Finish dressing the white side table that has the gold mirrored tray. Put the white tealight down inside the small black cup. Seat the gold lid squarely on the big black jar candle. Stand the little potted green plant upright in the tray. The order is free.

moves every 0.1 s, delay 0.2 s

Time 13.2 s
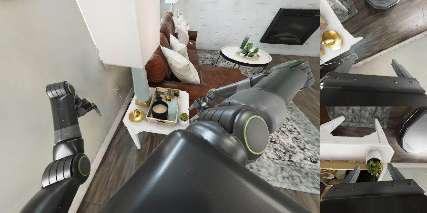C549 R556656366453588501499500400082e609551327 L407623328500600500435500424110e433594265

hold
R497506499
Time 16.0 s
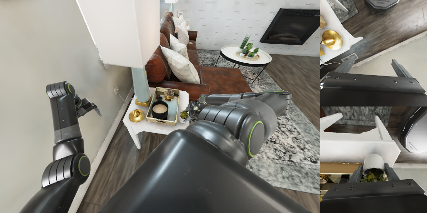C549 R546664368453588501498500400062e610575320 L407623328500600500435500424110e433594265

R488484544500500500496
R482490546500500500508
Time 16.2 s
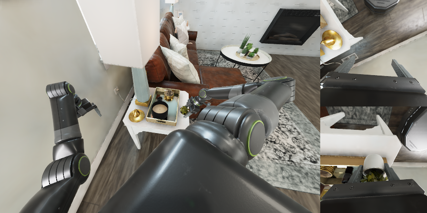C549 R545656376454589501498500400062e607564328 L407623328500600500435500424110e433594265

R475493543
R471494540
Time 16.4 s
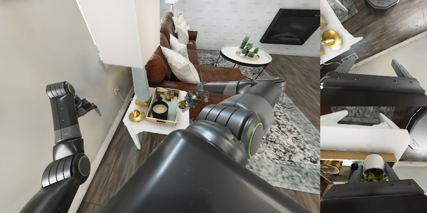C549 R542654384454589500499500400062e605567330 L407623328500600500435500424110e433594265

R469500538
R470507536
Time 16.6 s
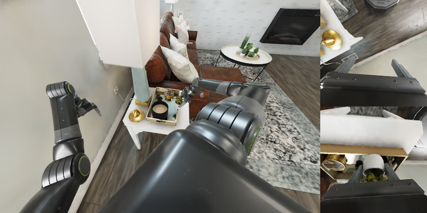C549 R536653393453588500499499400062e600576333 L407623328500600500435500424110e433594264

R477519527
R486528516
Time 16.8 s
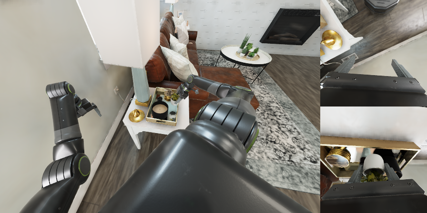C549 R528655404453588500499499400062e586589340 L407623328500600500435500424110e433594264

R494526506
R499518500
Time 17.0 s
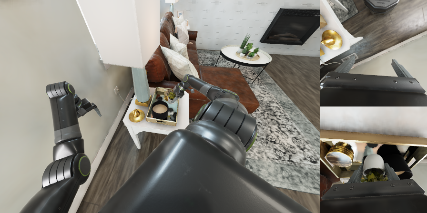C549 R525659407453588500499499400062e582593341 L407623328500600500435500424110e433594264

R501509498
hold
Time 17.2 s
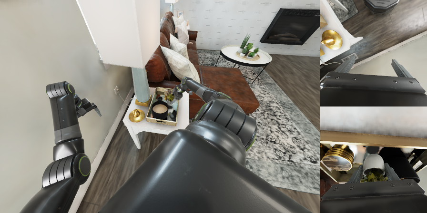C549 R524666408453589500499500400062e575598341 L407623328500600500435500424110e433594264

hold
hold
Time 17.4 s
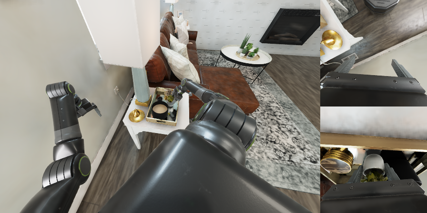C549 R524667408454589500499500400062e575599341 L407623328500600500435500424110e433594264

hold
R502502499
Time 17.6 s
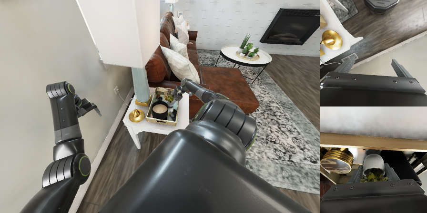C549 R524667408454589500499500400062e575599341 L407623328500600500435500424110e433594264

R503506499500500501500
R501508499
